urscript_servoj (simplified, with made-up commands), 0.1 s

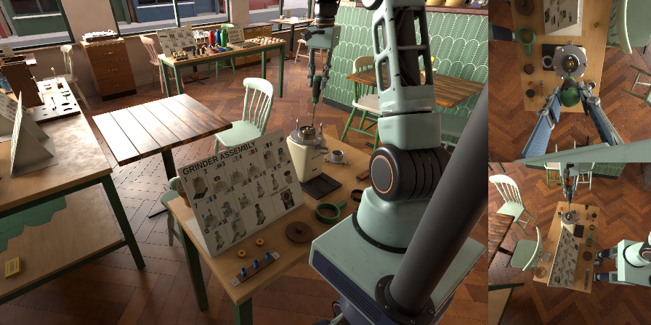R joints 30 29 0 70 0 80 -137, 513 -284 410, 1 -2 -100, 96 29 0, 32. Torso joints 422. Base. Camera -136 486 734, 68 -46 -57, -58 -82 -3
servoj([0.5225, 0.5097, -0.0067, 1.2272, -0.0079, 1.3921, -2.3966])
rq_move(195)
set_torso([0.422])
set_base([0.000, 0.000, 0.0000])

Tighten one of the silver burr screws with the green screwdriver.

servoj([0.5198, 0.5122, -0.0070, 1.2291, -0.0078, 1.3878, -2.3907])
rq_move(254)
